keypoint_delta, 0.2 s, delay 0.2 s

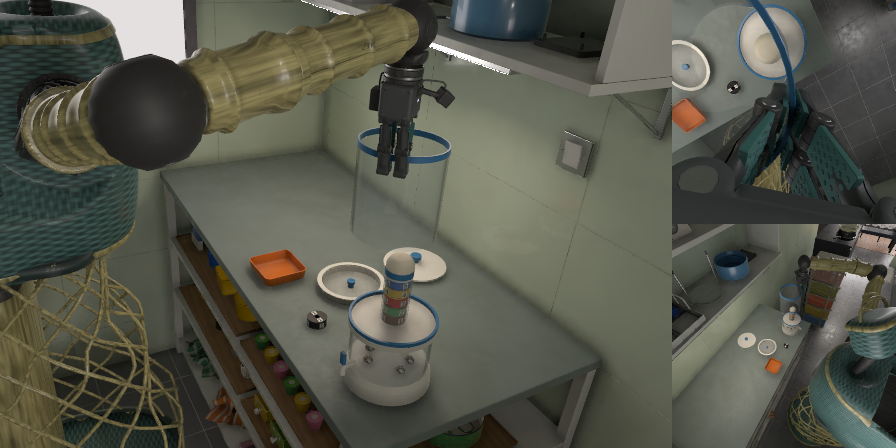R 124 390 966, 0 100 -1, -31 -1 -95, 6. Base. Camera 884, 3 47 88, 100 -7 0

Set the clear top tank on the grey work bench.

R471516594497499498501500509 B500500500
